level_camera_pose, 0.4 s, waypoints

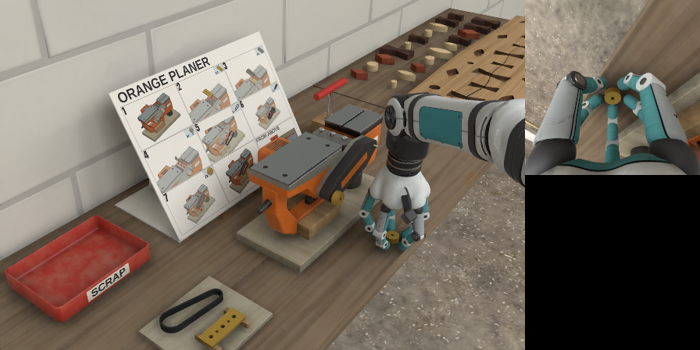R 241 682 844, -1 100 0, -53 0 84, 38, tips 0 -27 147, 25 -8 146, 16 22 146, -16 22 146, -24 -8 146. Base. Camera 698, 0 54 84, 100 0 0
R560671461499600500447500584038t500500500i500500500m500500500r500500500l500500500 B500500500

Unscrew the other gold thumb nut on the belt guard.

R560669461499600500447500584038i502499500r499501500l498500500
